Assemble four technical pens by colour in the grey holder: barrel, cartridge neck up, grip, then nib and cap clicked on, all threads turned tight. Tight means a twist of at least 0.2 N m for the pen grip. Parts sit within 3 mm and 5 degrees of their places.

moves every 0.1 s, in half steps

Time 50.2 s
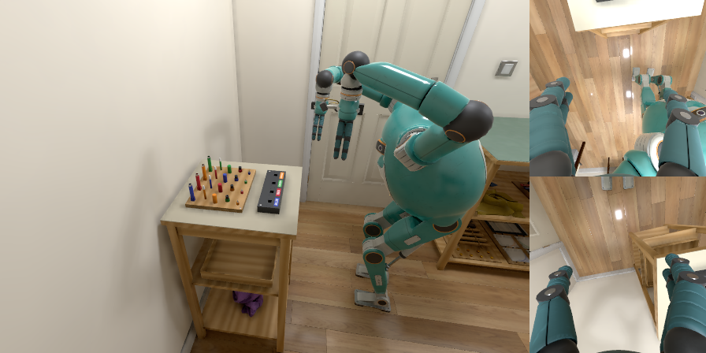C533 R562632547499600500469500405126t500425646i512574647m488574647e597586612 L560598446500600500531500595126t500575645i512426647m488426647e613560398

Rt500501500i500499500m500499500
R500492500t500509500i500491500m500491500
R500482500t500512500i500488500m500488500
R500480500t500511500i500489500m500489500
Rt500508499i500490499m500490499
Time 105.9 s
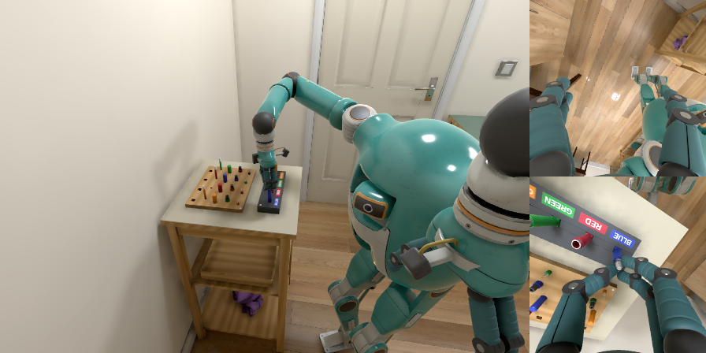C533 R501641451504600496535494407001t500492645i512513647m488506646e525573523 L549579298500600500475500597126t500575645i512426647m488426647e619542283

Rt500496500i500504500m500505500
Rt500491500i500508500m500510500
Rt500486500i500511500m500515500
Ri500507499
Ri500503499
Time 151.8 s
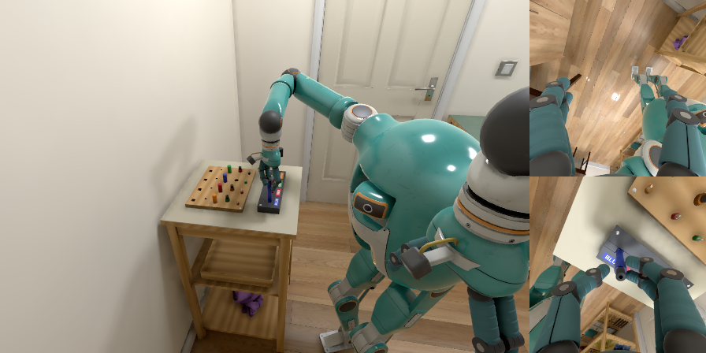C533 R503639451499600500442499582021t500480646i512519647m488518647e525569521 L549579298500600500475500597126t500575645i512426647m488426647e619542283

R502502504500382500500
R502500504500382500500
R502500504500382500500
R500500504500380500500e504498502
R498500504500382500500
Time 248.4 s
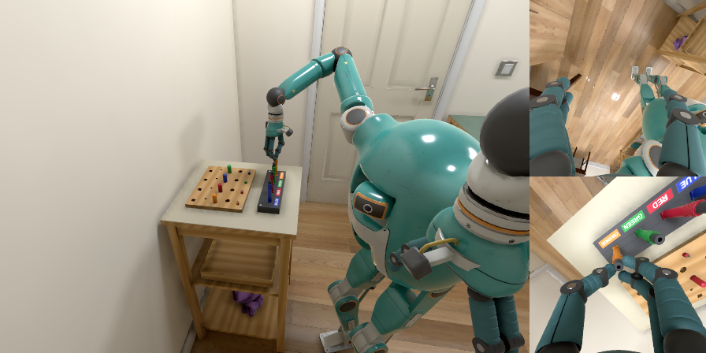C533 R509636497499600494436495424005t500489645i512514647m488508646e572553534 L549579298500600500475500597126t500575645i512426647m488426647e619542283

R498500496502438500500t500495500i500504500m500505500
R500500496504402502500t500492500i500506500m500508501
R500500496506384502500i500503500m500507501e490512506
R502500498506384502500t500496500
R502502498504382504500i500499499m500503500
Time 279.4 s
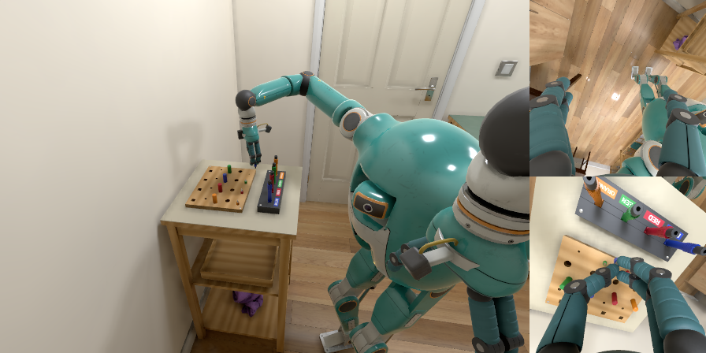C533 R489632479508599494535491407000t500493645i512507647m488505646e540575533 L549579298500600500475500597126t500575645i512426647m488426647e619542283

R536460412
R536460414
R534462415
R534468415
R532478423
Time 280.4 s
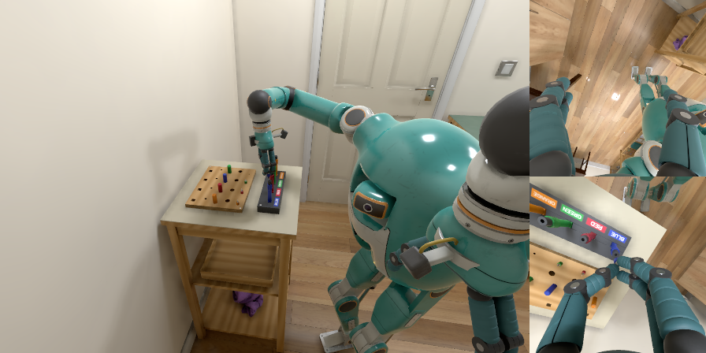C533 R500625451508599494535491407000t500493645i512507647m488505646e522586522 L549579298500600500475500597126t500575645i512426647m488426647e619542283

hold
R500502500
hold
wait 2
R502506502
R506512504
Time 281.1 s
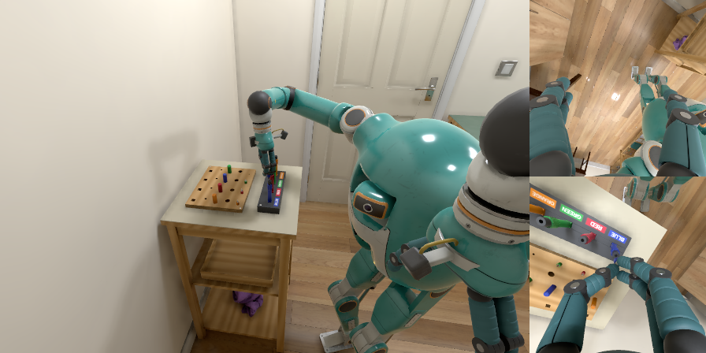C533 R501626451509599493535491407000t500493645i512507647m488505646e522586522 L549579298500600500475500597126t500575645i512426647m488426647e619542283

R506516504
R504516502
R500512500
R500506500
hold
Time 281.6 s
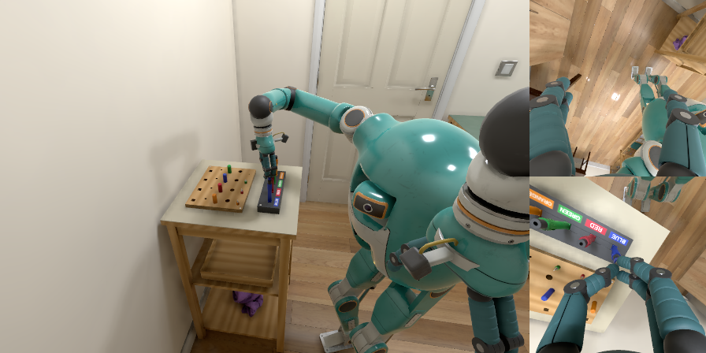C533 R501629452508599493535491407000t500493645i512507647m488505646e524587523 L549579298500600500475500597126t500575645i512426647m488426647e619542283

hold
hold
R498504500t500504498i500495498m500498499
R498508498t500505498m500497499
R500512498i500494498
R500514500e502498502
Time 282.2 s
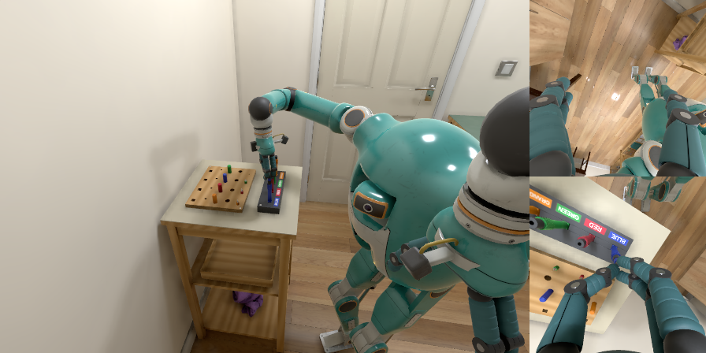C533 R501630452508599493535491407000t500494645i512507647m488504646e523587523 L549579298500600500475500597126t500575645i512426647m488426647e619542283

R500518500
R500522500t500503499
R500524502
R500526502
R500526502
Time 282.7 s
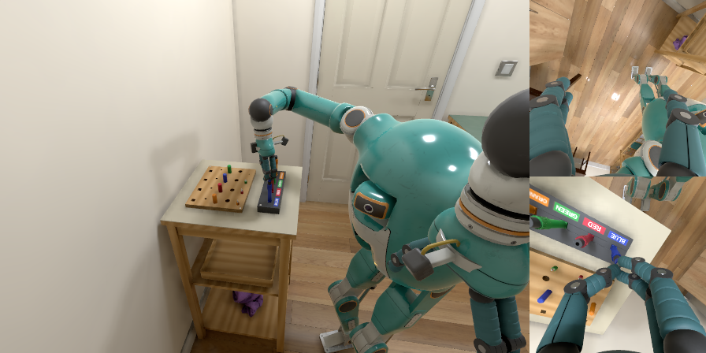C533 R501631451508599493535490407000t500496644i512508646m488504646e524587524 L550579298500600500475500597126t500575645i512426647m488426647e619542283

hold
R500526504
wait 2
R502520502
R502514502
R500506502
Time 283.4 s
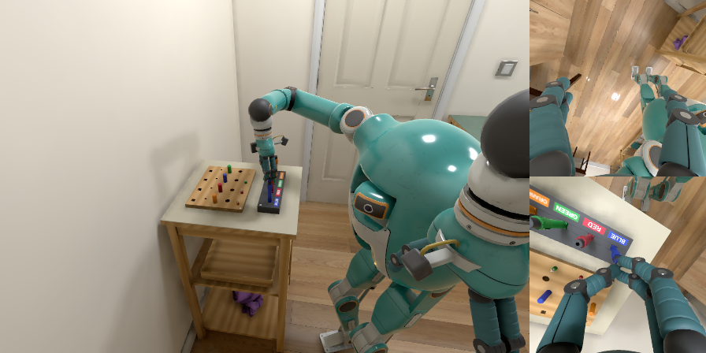C533 R501631451509599493535490407000t500495644i512508647m488504646e524587524 L550579298500600500475500597126t500575645i512426647m488426647e619542283

R500498502
R500492502t500504499i500494498
R500488500
R500488500t500505498
R500492500
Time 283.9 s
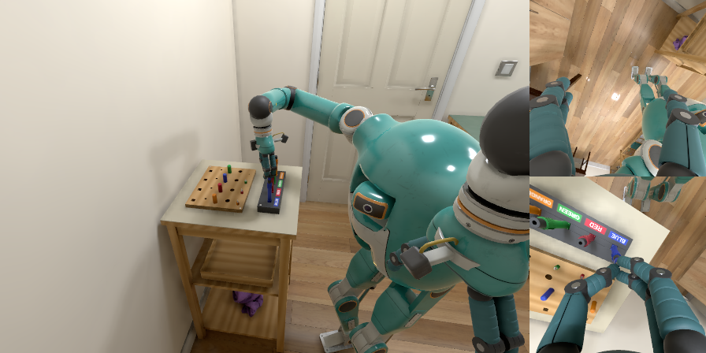C533 R501628452508599493535491407000t500495645i512507647m488504646e523586523 L549579298500600500475500597126t500575645i512426647m488426647e619543283

R500496500
hold
hold
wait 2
R500508500t500502499i500497499m500499500
R500516500t500501500i500499500m500499500
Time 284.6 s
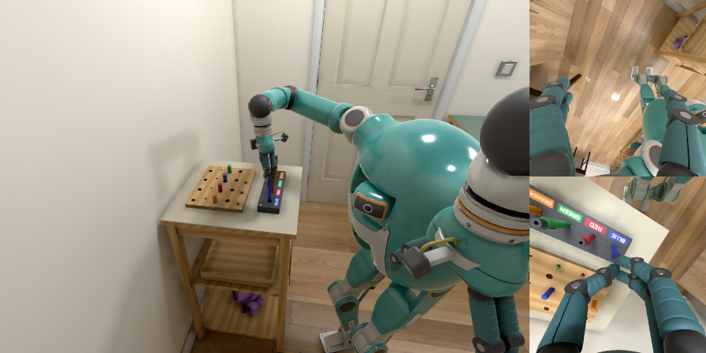C533 R501628452508599493535491407000t500495645i512508647m488504646e523586523 L549579298500600500475500597126t500575645i512426647m488426647e619542283

Rt500498500i500502500m500502500
Rt500497500i500503500m500503500
Rt500496500i500504500m500505500
R500498500t500491500i500508499m500509500
R500486500t500486500i500512499m500514500
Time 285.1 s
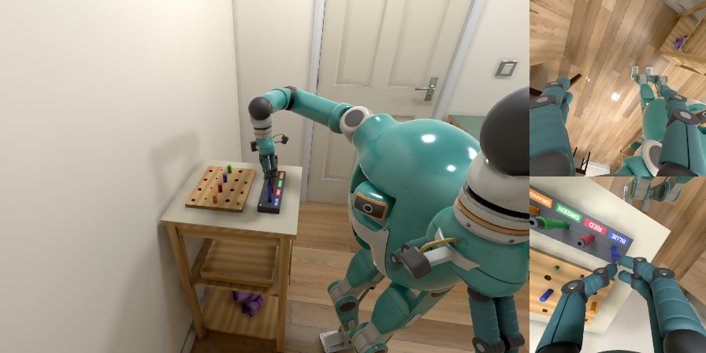C533 R501630452508599493535491407004t500490645i512512647m488509646e523586523 L549579298500600500475500597126t500575645i512426647m488426647e619542283

R496474504
R477474513i500506500
R457484524m500504501
R436508537
R422532546
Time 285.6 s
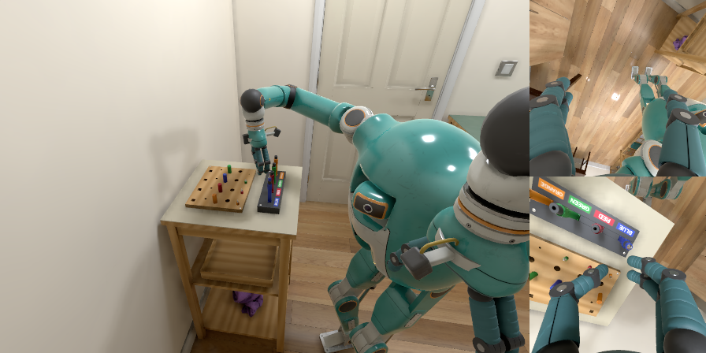C533 R493625456509599493535491407026t500478645i512521646m488521647e524585523 L549579298500600500475500597126t500575645i512426647m488426647e619542283

R418550548
R424562545
R440576535
R459584524
R477576515
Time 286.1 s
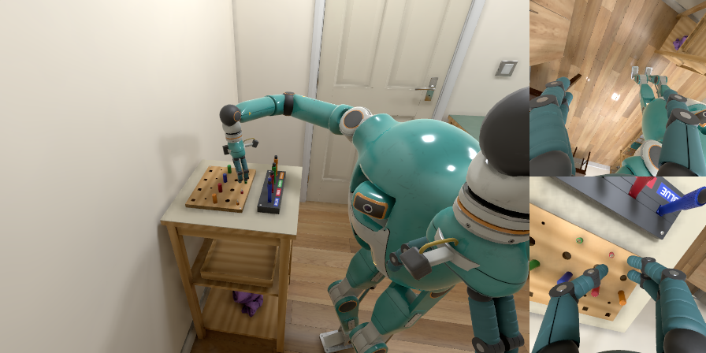C533 R475643467509599493535490407026t500478645i512521647m488521647e523593523 L549579298500600500475500597126t500575645i512426647m488426647e619542283

R492556506
R500530500
hold
R500502500
hold
hold
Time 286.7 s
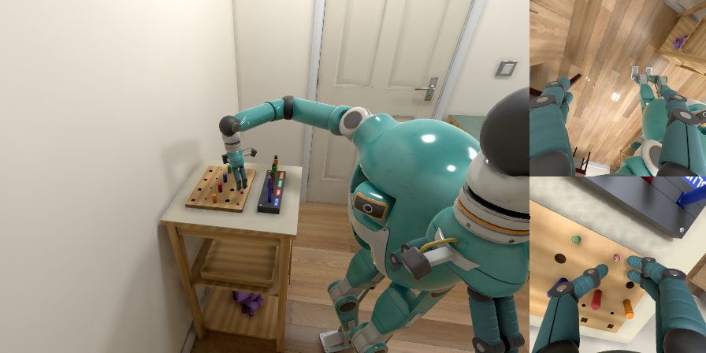C533 R474651468509599493535491407026t500478645i512521647m488521647e523596523 L549579298500600500475500597126t500575645i512426647m488426647e619542283

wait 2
R500506498500500502500t500504500i500495500m500495500
R500514500
R500522500t500504500i500495500m500494500
R500524500t500504500i500495500m500494500
R500518500t500504500i500495500m500494500
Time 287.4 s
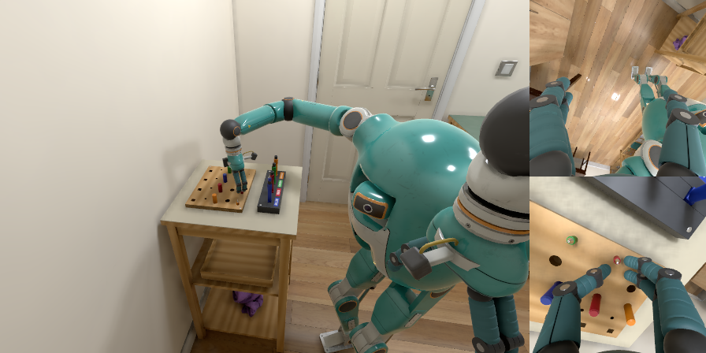C533 R474655467508599493535491407016t500482645i512516647m488515647e523598523 L549579298500600500475500597126t500575645i512426647m488426647e619542283

R500508500t500504500i500495500m500494500
Rt500504500i500495500m500494500
Rt500504500i500495500m500494500
Rt500504500i500495500m500494500
Rt500504500i500495500
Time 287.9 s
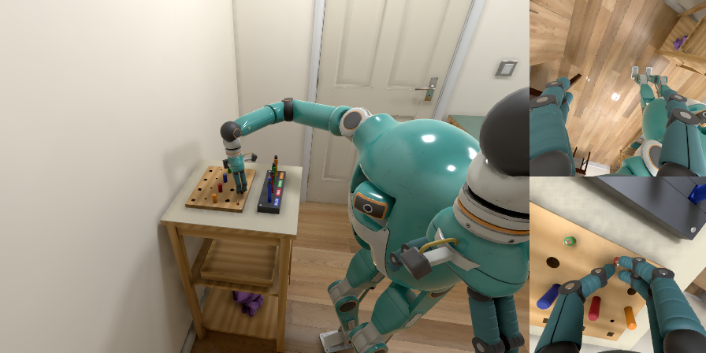C533 R474656467508599493535491407002t500488645i512509647m488507647e523598523 L549579298500600500475500597126t500575645i512426647m488426647e619542283

Rt500504500i500495500
Rt500504500
Rt500501500i500499499m500498499
Rt500501499i500498499m500498499
Rt500502499i500496498m500496499
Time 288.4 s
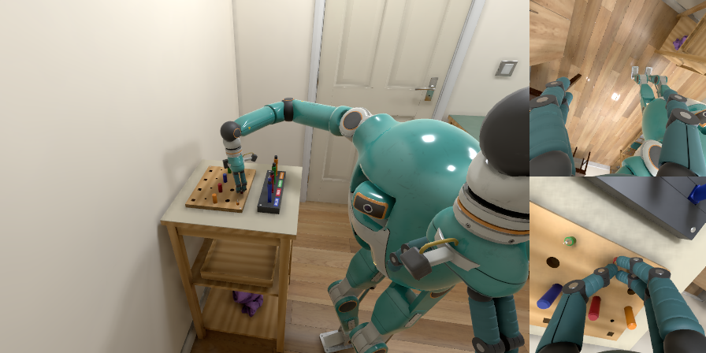C533 R474655467508599493535491407000t500491646i512506647m488504646e523598523 L549579298500600500475500597126t500575645i512426647m488426647e619542283

hold
R500498500i500497499
hold
R500496500
R500496500
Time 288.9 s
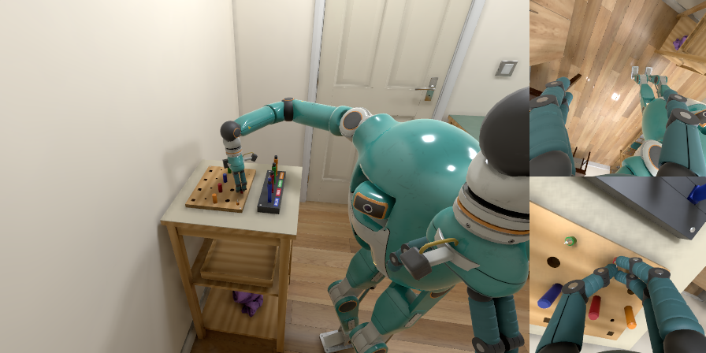C533 R474655467508599493535491407000t500491645i512506647m488502646e523598523 L549579298500600500475500597126t500575645i512426647m488426647e619542283

R498494500
R500494500
R500492500
R500490500
R500482500
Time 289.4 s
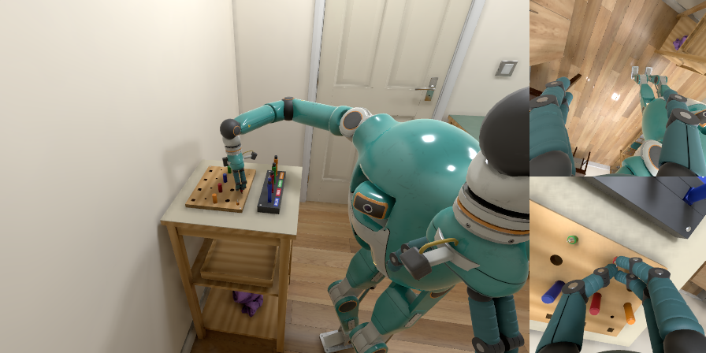C533 R473653467508599493535491407000t500491645i512506647m488502646e523597523 L549579298500600500475500597126t500575645i512426647m488426647e619542283

R502470500
R510448498
R522428499
R540418498
R558422497
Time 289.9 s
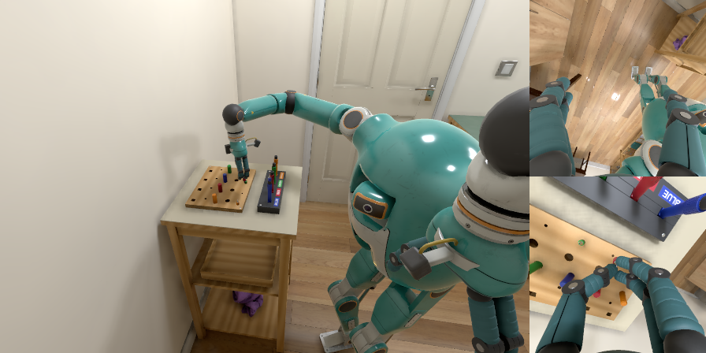C533 R478638467507600493535491407000t500491645i512506647m488502646e525590525 L549579298500600500475500597126t500575645i512426647m488426647e619542283

R572428495
R580436496500500498500
R580448498
R576462497
R552488496
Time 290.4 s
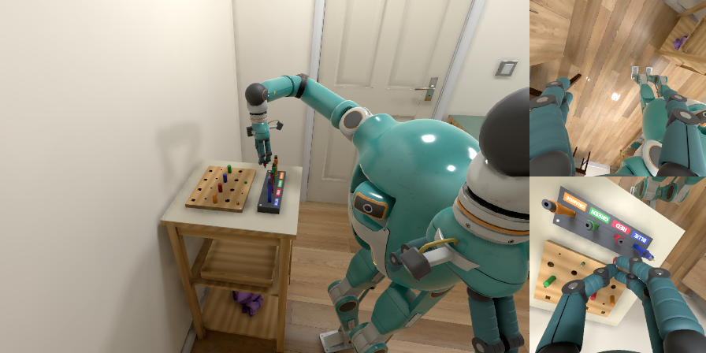C533 R499623466507600494535492407000t500491645i512506647m488502646e537575531 L549579298500600500475500597126t500575645i512426647m488426647e619542283

R526512499
R508516500
hold
hold
hold
hold
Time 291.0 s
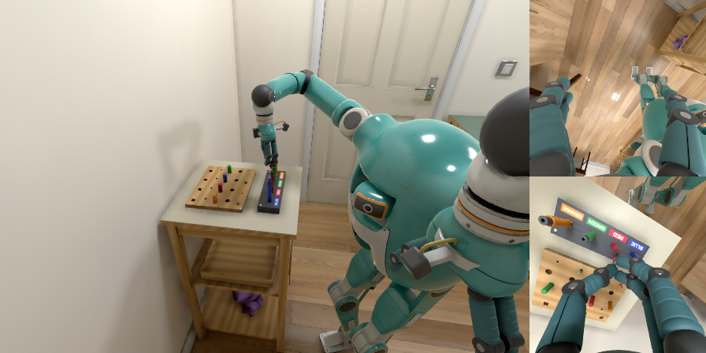C533 R502625466508599494535491407000t500491645i512506647m488502646e539573532 L549579298500600500475500597126t500575645i512426647m488426647e619542283

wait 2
R504506498
R506512498
R506516500
R504516500
R502512500
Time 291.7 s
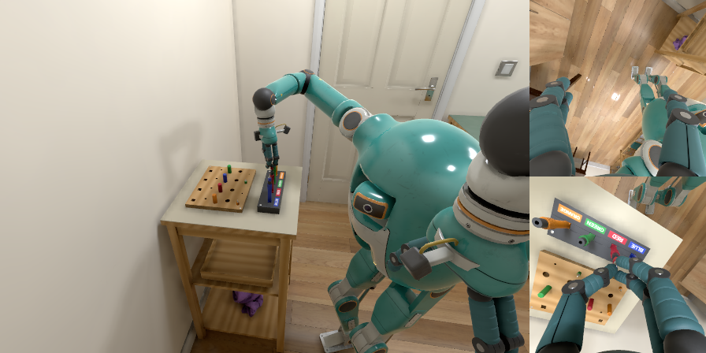C533 R504628466508599494535491407000t500491645i512506647m488502646e540573532 L549579298500600500475500597126t500575645i512426647m488426647e619542283

R500506500
hold
hold
R500504500t500504498i500497499m500498499
R500508498t500506498i500496499m500497499
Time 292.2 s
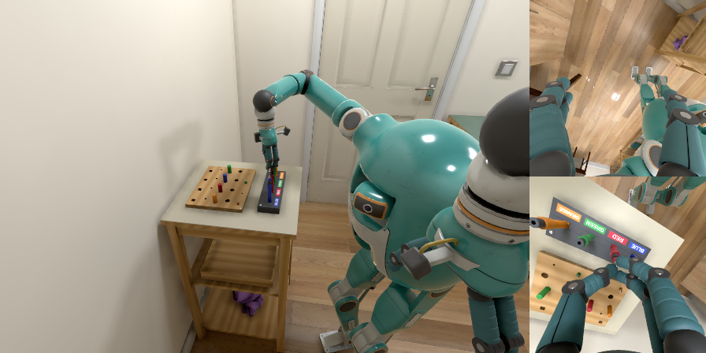C533 R504629466508599494535491407000t500492645i512506647m488502646e540573532 L549579298500600500475500597126t500575645i512426647m488426647e619542283

R500512498m500497498
R500514500t500505498i500495498
R500518500
R500522500m500497499
R500524500
